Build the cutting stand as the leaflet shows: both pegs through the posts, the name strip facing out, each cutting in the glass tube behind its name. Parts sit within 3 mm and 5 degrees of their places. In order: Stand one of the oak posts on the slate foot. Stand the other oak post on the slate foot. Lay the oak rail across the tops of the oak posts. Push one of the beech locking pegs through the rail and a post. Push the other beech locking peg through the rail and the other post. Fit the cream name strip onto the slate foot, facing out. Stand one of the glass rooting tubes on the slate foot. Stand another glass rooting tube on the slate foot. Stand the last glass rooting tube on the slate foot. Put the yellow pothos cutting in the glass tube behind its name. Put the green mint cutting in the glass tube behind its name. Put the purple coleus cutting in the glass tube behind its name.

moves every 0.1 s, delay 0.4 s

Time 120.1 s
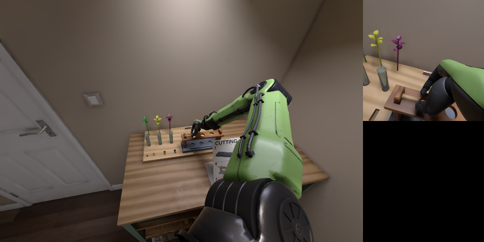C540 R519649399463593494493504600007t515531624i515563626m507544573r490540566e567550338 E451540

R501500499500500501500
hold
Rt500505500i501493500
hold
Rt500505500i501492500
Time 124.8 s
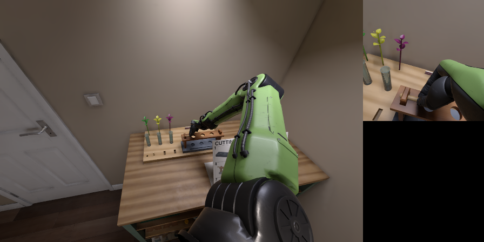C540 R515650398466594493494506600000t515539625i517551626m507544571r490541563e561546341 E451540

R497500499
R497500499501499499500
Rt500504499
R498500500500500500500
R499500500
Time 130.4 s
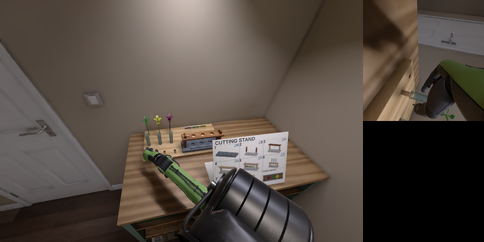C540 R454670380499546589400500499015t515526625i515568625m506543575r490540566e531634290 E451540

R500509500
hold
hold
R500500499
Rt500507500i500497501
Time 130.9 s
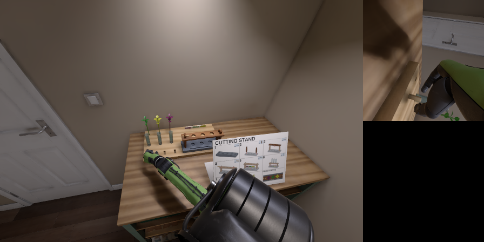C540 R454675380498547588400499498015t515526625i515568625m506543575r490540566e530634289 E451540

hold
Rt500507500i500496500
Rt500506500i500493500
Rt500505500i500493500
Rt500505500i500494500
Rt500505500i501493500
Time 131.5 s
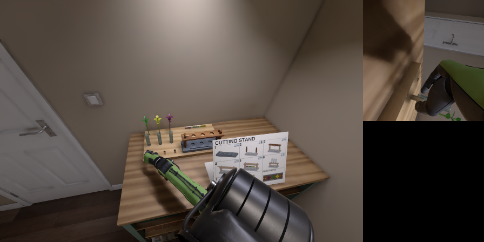C540 R454675380498547588400499498007t515532625i516566626m506543574r490540566e530634289 E451540

Rt500505500i501493500
Rt500506500i501493500
Rt500505498i500495498m500500499r500500499
Rt500508496i501492496m501500497r500500497
Rt501509496i501495497
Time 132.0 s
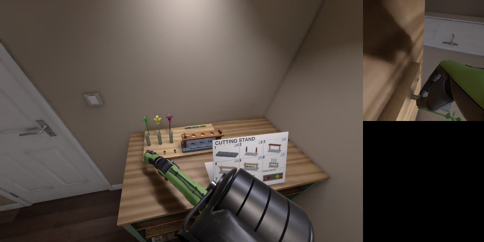C540 R454675380498547588400499498000t515538625i516557627m506543574r490540566e530634289 E451540

Rt500512497i501493498m500500497r500500497
Rt500510498i501491498m500500497r500500497
Rt500508498i501491497m500500497
Rm500500497r500501498
Ri501492497r500501498
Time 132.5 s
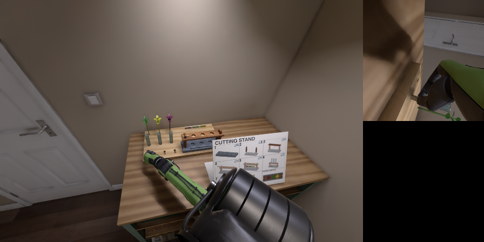C540 R454675380498547588400499498000t516542624i516553625m507543571r490540563e530635289 E451540

Rt500506498i501494498r500501499
R499500502t500497500i500503500m500500502r500500502
Rt500487500i499512500m500500506r500499505
Rt500484500i499516500m500500506r500499506
Rt499483500i498513500m500500502
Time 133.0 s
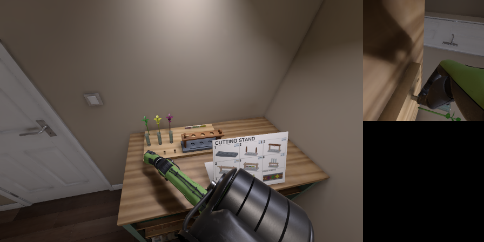C540 R454675380498547588400499498000t515542624i516553626m506543568r490541560e530635289 E451540

Rt499492500i499506500m500501502
Rt500498500
Rm500500501
hold
hold
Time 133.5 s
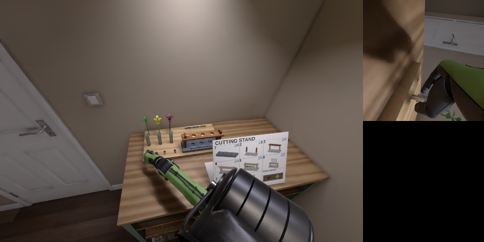C540 R454675380498547588400499498016t515524624i515568626m506543574r490540566e530634289 E451540

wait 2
R500493500
R500486500
R500480500
R500479500
R500490500
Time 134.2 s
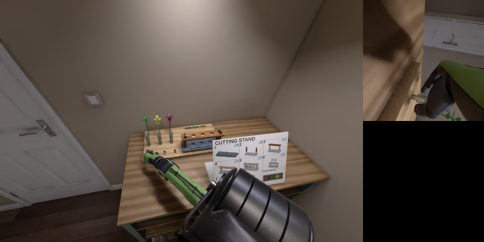C540 R454674380498547588400499499015t515525625i515568626m506543574r490540566e530634289 E451540

R500503501
R500506501
hold
hold
hold
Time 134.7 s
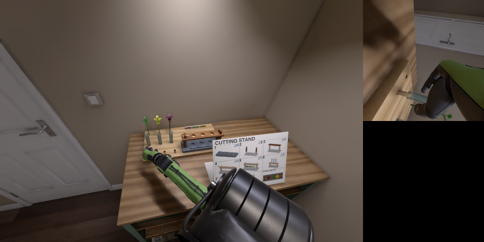C540 R454668380499546589400500499015t515525625i515568626m506543574r490540566e532634290 E451540

R500504500501499500500
R500508500
R500511500
R499511500
R500511499
R500509499
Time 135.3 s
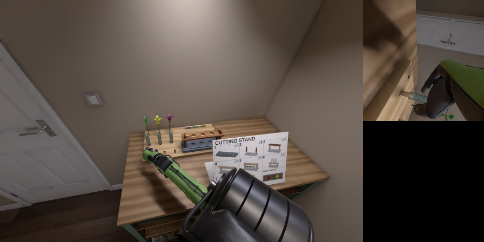C540 R454669380498546589400499498015t515525625i515568626m506543574r490540566e531634290 E451540

R500505500
hold
hold
hold
hold
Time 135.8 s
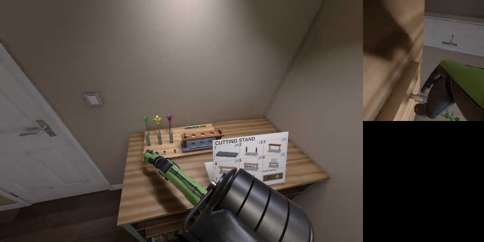C540 R454675380498546589400499498015t515525625i515568626m506543574r490540566e530634289 E451540

R499500500499501499500
R499500501498501498500
R499500501498501498500
hold
R499500500498501499500
R499499501498501498500
R499499501498501498500
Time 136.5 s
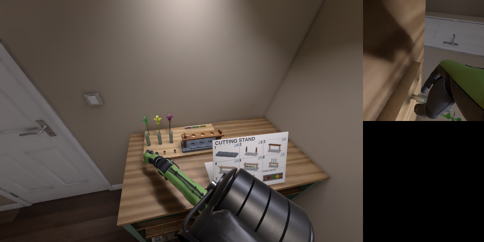C540 R454675381499547588400501499015t515525625i515568626m506543574r490540566e529634290 E451540

hold
R499500500499501499500
R499500501498501498500
R499499501498501498500
hold
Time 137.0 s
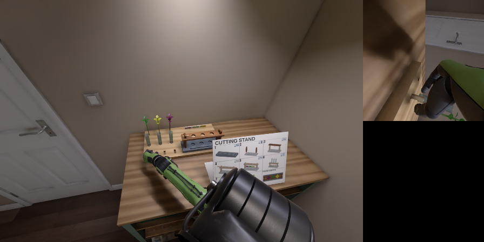C540 R454675381502550587400504500015t515525625i515568626m506543574r490540566e528634291 E451540

R500500500499501499500
R500500500498501498500
R499499500498501498500
R499499500498501498500
hold
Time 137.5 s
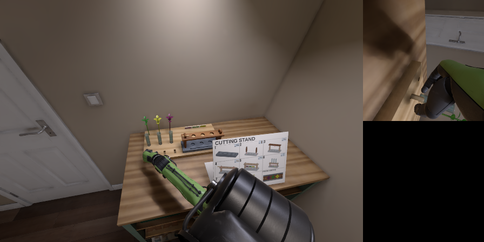C540 R454675381505552585400506502015t515525625i515568626m506543574r490540566e527634291 E451540

hold
hold
Rt500505500i500494500
hold
Rt500505500i501494500
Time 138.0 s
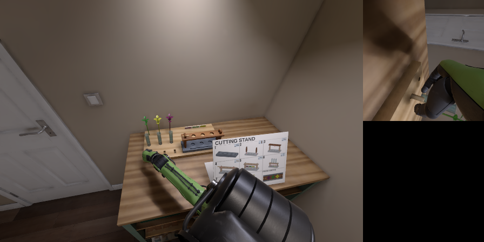C540 R454675381507554584400509503015t515525625i515568626m506543574r490540566e526634292 E451540

Rt500505500i501493500
Rt500505500i501494500
Rt500505500i501494500
Rt500505500i501493500
Rt500501500i500495500
Rt500505498i500494497r500500499
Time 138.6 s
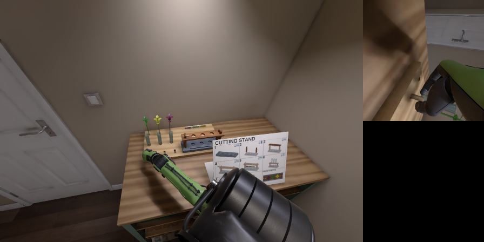C540 R454675381507554584400509503005t515532625i516560626m506543574r490540566e526634292 E451540

Rt500510497i501491496m500500497r500500497
Rt501512496i502491496
Rt501512496i502490496m500500497r500500497
Rm500500497r500500497
Rm500500497
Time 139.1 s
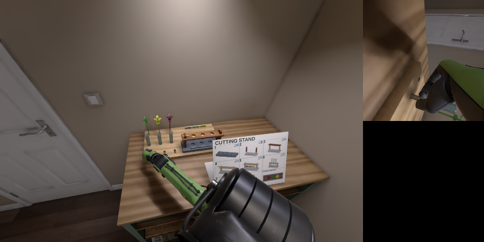C540 R454675381507554584400509503000t515534625i516555626m506543574r490540566e526634292 E451540

Rt501510497i501489496m500500497r500500497
R500497500
R500492500m500500497r500501497
R500488500
R500487500
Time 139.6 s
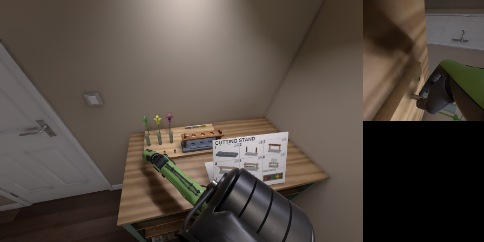C540 R454675381507554584400509503000t515536624i516556626m506543569r490540561e526634292 E451540

R500490500m500500497r500501498
R500495500
hold
Rm500501499r500501499
hold
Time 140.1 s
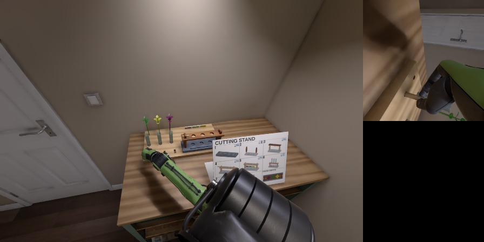C540 R454670381507554584400509503000t515536624i516555626m507544566r490541558e527634292 E451540

R500500500499500500500
R500499500
R500495500500500500500e499493500
R500487500e500485500
R500479500e500479500
R500475500e500478501
R500473500e501478501
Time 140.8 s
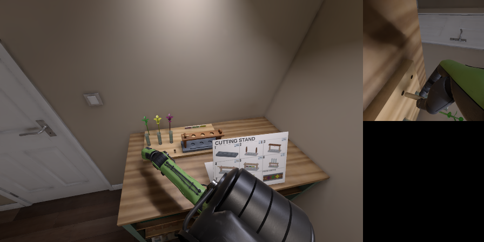C540 R454669381508555583400509503000t515536624i516555626m507545563r490543556e526633292 E451540

R500476500e500479500
R500479500e500479500
R500485500e499479500
R500492500e499486500
hold
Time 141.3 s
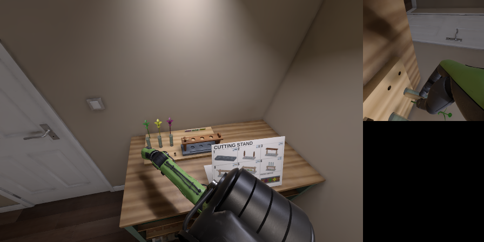C540 R454668381508554584400509503000t515536624i516555626m507545563r490543556e527633293 E451540

hold
hold
hold
R505496500498502501500
R510493501496505503500
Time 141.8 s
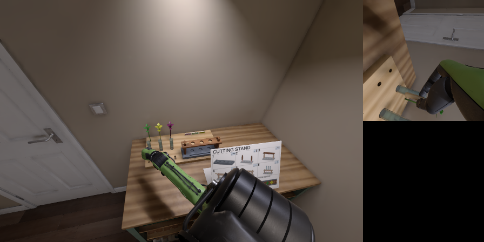C540 R454670381508554583400509503000t515536624i516555626m507545563r490543556e526634292 E451540

R518489503494508505500
R524487505494510507500
R532483511494513510500
R537481517494514512500
R539481522496514514500
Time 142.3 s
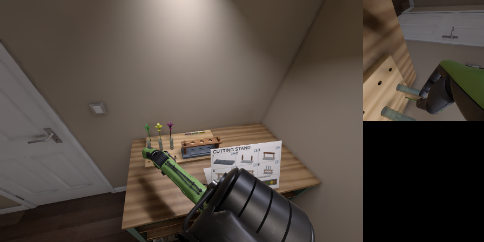C540 R458667382511559580401506510000t515536624i516555626m507545563r490543556e530633294 E451540

R538482526497513515500
R537484528497512516500
R536487529497510516500
R536491528496509516500
R536493527495509517500
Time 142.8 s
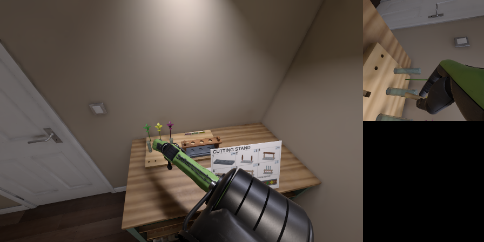C540 R474660389514568572406488531000t515536624i516555626m507545563r490543556e548626302 E451540

R537495525494508517500
R538496523493507516500
R540497521492507516500
R542498519491507516500t503510497
R545499517490507515500
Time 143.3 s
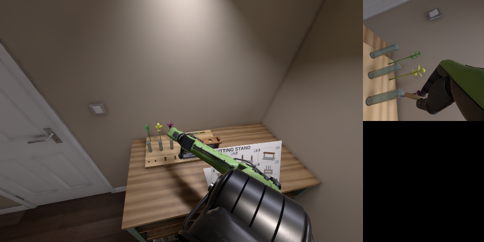C540 R493655402505576564420464548000t515536624i516555626m507545563r490543556e565611312 E451540

R548499515489507514500
R550497513488507513500
R553495511487507512500
R555494508486507511500
R556493505485508510500
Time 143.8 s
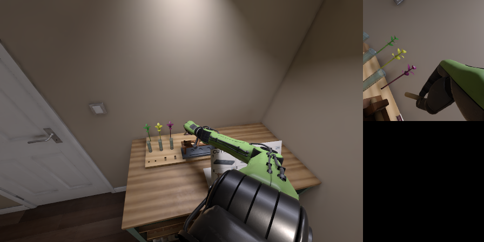C540 R516654412489585551439454564000t516536624i516555626m507545563r490543556e576595318 E451540

R558491502483509509500t501511497
R558489498482510509500
R557489494481511509500
R554490491481512508500
R546493490482512507500
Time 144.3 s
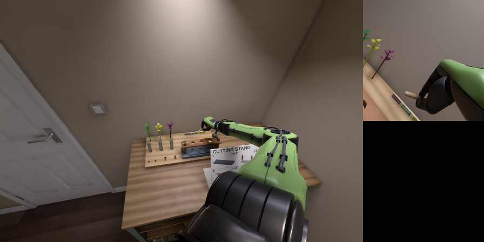C540 R544652416476592530458462582000t516536624i516555625m507545563r490543556e582578322 E451540

R536495489485511506500
R525497491489509505500
R516497494493507503500
R508499496
hold
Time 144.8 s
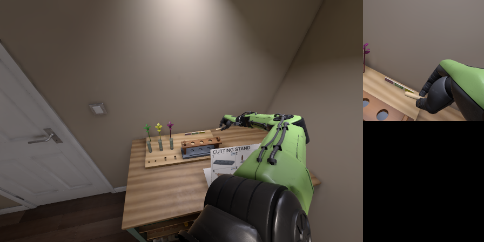C540 R571647411465593505480487597000t516536624i516555626m507545563r490543556e583569325 E451540

hold
hold
R500502500
R500508500e500508500
R500516500e500517500
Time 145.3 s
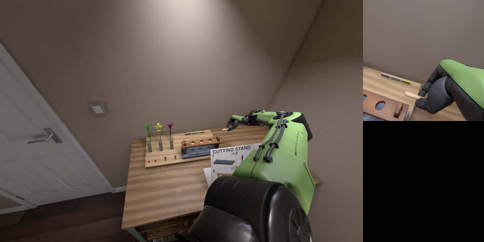C540 R577647408461592500488495599000t516536624i516555626m507545563r490543556e583568325 E451540

R500523500t500510497e500523500
R500527501e501525499
R500529501e501525498
R500525501e500524499
R500522501e500522500
R500519501e499521501
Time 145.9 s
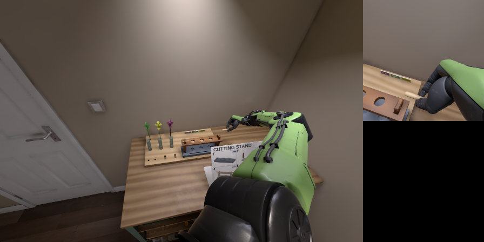C540 R577647408462592500488495599000t515536624i516555626m507545563r490543556e583570324 E451540

R500512501e499515502
hold
hold
hold
hold
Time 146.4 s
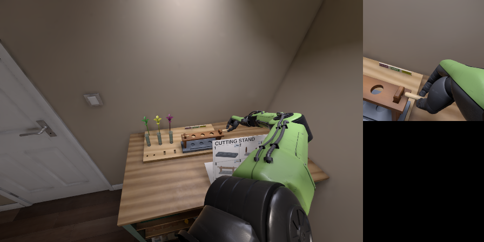C540 R577647408462592501488495599000t515536624i516555626m507545563r490543556e583569325 E451540

hold
R499502500499501499500
R498502500
R497502500499501498500
R497502500499501498500
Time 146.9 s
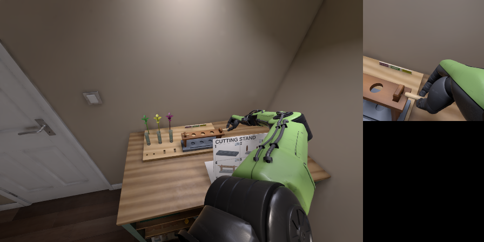C540 R577647408462592500488495599000t515536624i516555626m507545563r490543556e583568325 E451540

R497502499499500498500
R497501500499500498500
R496501500499500499500
R495501499499500500500
R496501498499500501500
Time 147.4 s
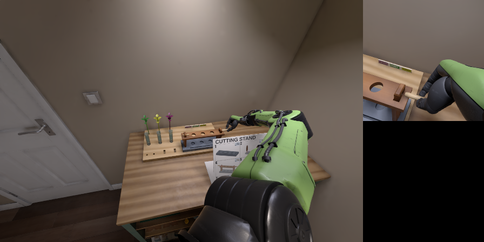C540 R576648408464593499490497599000t515536624i516555626m507545563r490543556e583567325 E451540

R497500498499500501500
R497500499
R497500500499500500500
R497500501
R496499501
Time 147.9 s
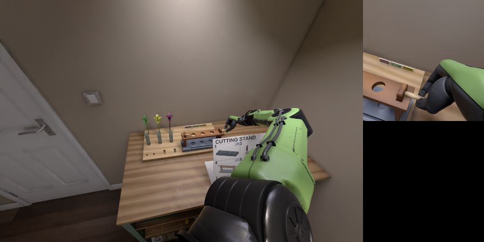C540 R575648408464593497490499599000t515536624i516555626m507545563r490543556e582566326 E451540

hold
R497500500
R497500499t503511497
R497500498500500500500
hold
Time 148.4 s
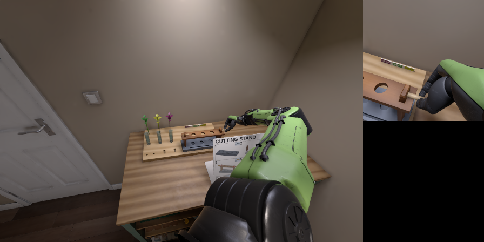C540 R573648408464593496489500599000t514536624i516555626m507545563r490543556e582565327 E451540

hold
hold
R500500499
R500500498499499500500
hold
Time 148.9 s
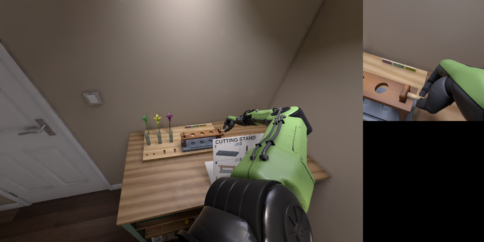C540 R572649408464593496489500599000t515536624i516555626m507545563r490543556e582565327 E451540

R500500500500500500500
R500500502501501500500
R499500503501501499500
hold
hold
hold
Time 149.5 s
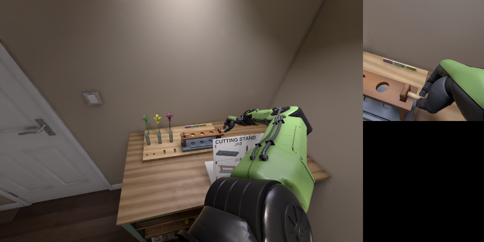C540 R572649407464593495489501599000t515536625i516555626m507545563r490543556e582565327 E451540

R500500499500500501500
hold
hold
hold
hold
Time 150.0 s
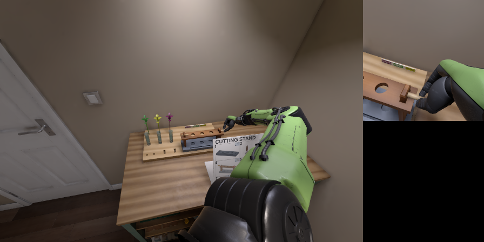C540 R572649408465593496490500599000t515536625i516555626m507545563r490543556e582565327 E451540

R500499500499499500500
hold
R500500500500500500500
hold
R499502499501501499500
hold
